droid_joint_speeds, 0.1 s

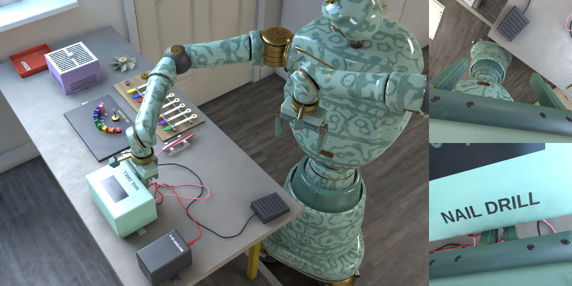R joints 98 56 -103 75 112 -85 67, 575 -433 51, 9 -5 -99, -39 -92 1, 10. L joints 140 6 -102 107 152 -88 118, 346 -37 267, 0 0 -100, 0 -100 0, 110. Torso joints 269. Base. Camera 1240 244 1188, -59 -37 -72, -52 85 0

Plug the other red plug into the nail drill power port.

[0.00, 0.00, 0.00, 0.00, 0.00, 0.00, 0.00, 0.77, 0.00, 0.00, 0.00, 0.00, 0.00, 0.00, 0.00, 0.00, 0.000, 0.000, 0.000, 0.00]
